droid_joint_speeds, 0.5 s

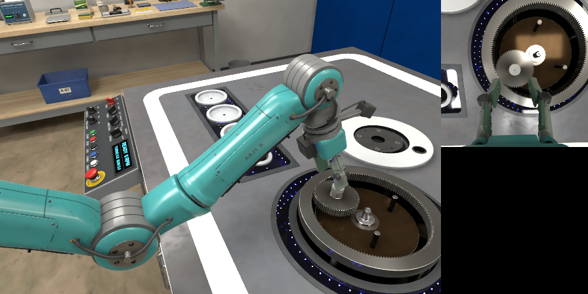R joints 45 47 79 0 -107 0, 849 -549 117, 24 -24 -94, -71 -70 0, 50. Camera 322 -559 538, 73 37 -58, 42 -91 -5

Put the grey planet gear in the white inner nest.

[0.00, 0.01, -0.19, 0.00, 0.18, 0.00, 0.48]
